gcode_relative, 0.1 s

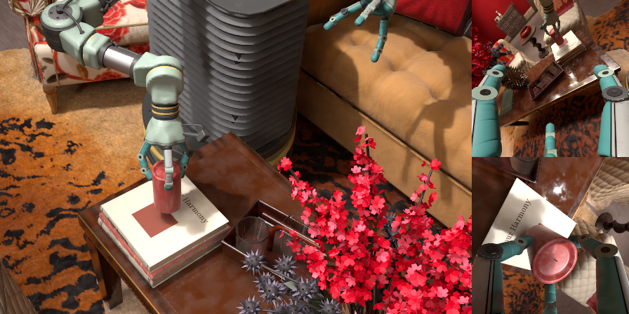R 459 -537 630, 31 -24 -92, -1 -97 25, 62, tips 0 -40 146, 34 19 146, -33 18 146. L 496 9 821, 14 -87 -48, -98 -5 -19, 142, tips 0 82 147, 71 -41 147, -71 -41 147. Camera 1271 -1062 1690, -52 47 -72, 64 77 4

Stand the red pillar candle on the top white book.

T1 G91 G1 X-0.2 Y-0.5 Z-0.7 A0.0 B0.0 C0.0 S47.3
T1 M100 (index) 0.9 -0.6 0.9
